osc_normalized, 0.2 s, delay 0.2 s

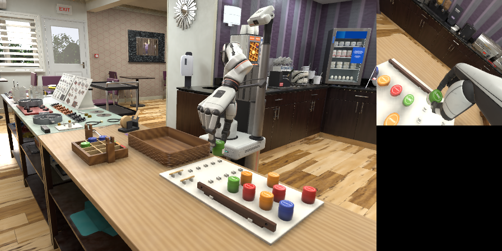R 617 394 967, 0 2 -100, 100 3 0, 20, tips 21 39 176, 22 97 178, 9 63 89, -14 60 79, -31 59 72. Base. Camera 1314 938 1248, -68 -69 -25, -72 70 3

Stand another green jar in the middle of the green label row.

[0.091, -0.337, 0.001, 0.002, -0.007, -0.131, 0.94, 0.000, 0.000, 0.000, 0.000, 0.000, 0.000, 0.000, 0.000, 0.000, 0.000, 0.000, 0.000, 0.000, 0.000, 0.000, 0.000, 0.000, 0.000]
